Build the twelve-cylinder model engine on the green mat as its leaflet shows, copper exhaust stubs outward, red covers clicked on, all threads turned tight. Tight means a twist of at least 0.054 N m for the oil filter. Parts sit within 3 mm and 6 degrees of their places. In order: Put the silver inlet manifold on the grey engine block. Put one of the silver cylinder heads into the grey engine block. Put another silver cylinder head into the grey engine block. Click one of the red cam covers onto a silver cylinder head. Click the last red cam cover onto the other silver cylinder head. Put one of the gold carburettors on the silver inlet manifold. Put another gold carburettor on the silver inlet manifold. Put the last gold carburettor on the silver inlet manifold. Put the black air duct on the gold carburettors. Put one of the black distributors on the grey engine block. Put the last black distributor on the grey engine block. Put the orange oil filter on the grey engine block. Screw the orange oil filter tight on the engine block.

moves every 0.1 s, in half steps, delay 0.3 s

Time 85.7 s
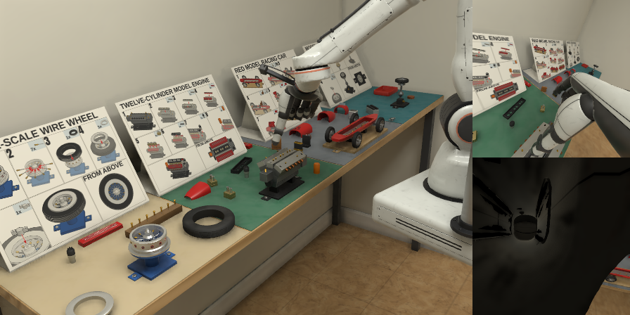C522 R529614594472594521524486596097t521486676i522647677m509562605r486557593l469556582e626503523

R470494589505468487500l500499501
R470496589503466488500
R469502587503466488500
R469504587502466490500
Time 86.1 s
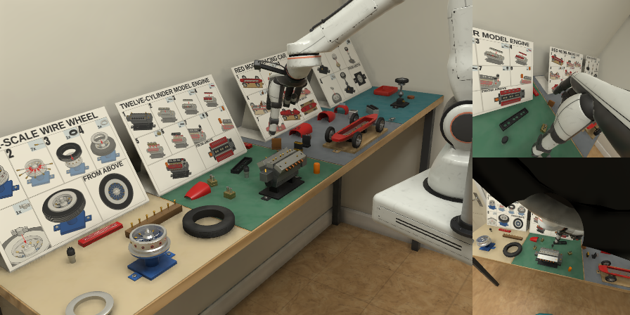C522 R522613613479596516497483599097t521486676i522647677m509562605r486557594l470556584e621504528

R472508579500468491500
R478510572501472493500
R479512565501474493500
R479514560502476495500
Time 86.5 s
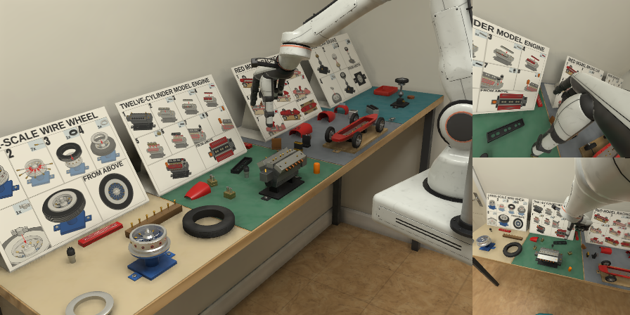C522 R515614631485598511469485594097t521486676i522647677m509562605r486557594l470555585e612506537

R481516555500478496500
R484520551500478496500
R484526551500478496500
R485532549498478496500
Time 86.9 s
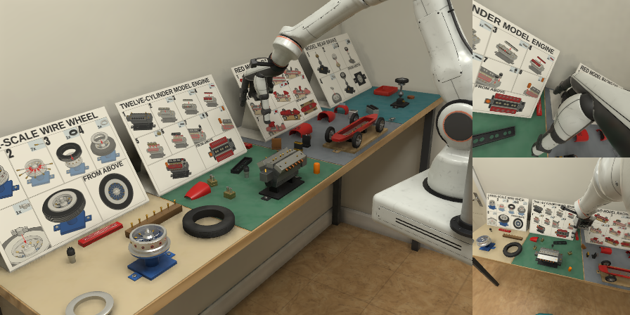C522 R510617644490599508450489586097t521486676i522647677m509562605r486557594l470555585e605511548

R483538545497476495500
R486552542497472495500
R486564537496470495500
R492568526496474495500
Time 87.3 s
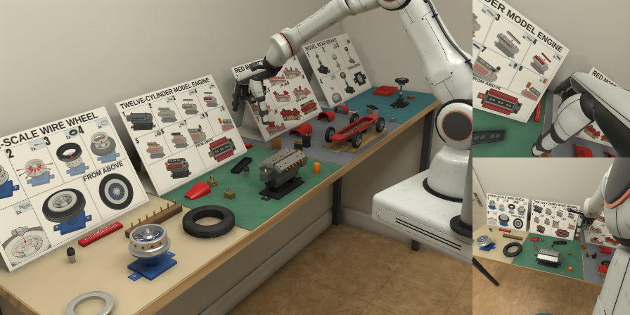C522 R507624655495600504436493576097t521486676i522647677m509562605r486557594l470555585e599518558

R494564511497480497500
R499540503498490501500
R501514502
R502500499
